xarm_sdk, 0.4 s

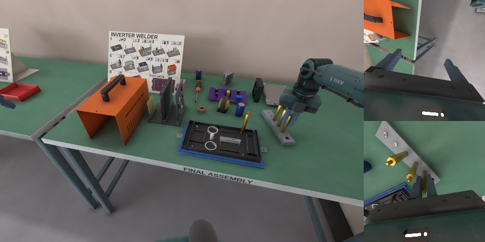R 635 -340 873, 1 0 -100, -36 -93 0, 12. L 308 407 1067, 42 -2 -91, -89 17 -42, 110. Base. Head 6 41. Camera 113 9 1292, 75 8 -65, 10 -99 0
right.set_servo_cartesian([635.2, -340.1, 872.7, -179.9, -0.3, -21.3])
right.set_gripper_position(89)
left.set_servo_cartesian([308.4, 407.2, 1067.5, -155.3, 3.3, -99.3])
left.set_gripper_position(850)
base.move(0.0, 0.0, 0.0)
head.move(5.8, 40.6)

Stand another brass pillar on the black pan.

right.set_servo_cartesian([635.1, -340.0, 908.2, -179.8, -0.3, -21.3])
right.set_gripper_position(3)
left.set_servo_cartesian([308.5, 407.2, 1067.2, -155.3, 3.3, -99.3])
